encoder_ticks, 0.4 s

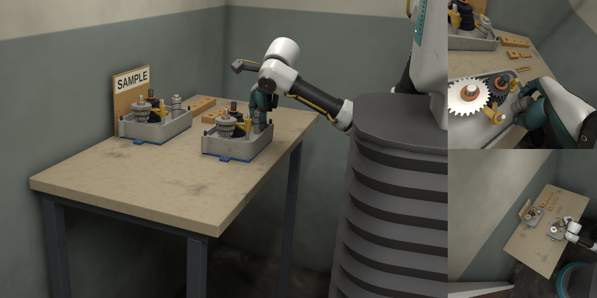R joints 3 10 115 -24 -98 59, 389 -366 865, 0 -1 -100, 42 -91 1, 37, tips 15 21 124, 23 72 125, 7 72 125, -10 40 66, -21 39 60. Torso joints 359. Base. Camera 186 857 1261, 22 -91 -36, -97 -25 4
2082,2163,3351,1773,927,2717,37,15,21,124,23,72,125,7,72,125,-10,40,66,-21,39,60,359,0,0,2048

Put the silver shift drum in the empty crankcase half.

2094,2168,3367,1775,903,2705,36,15,21,124,23,72,125,7,72,125,-10,40,66,-21,39,59,359,0,0,2048
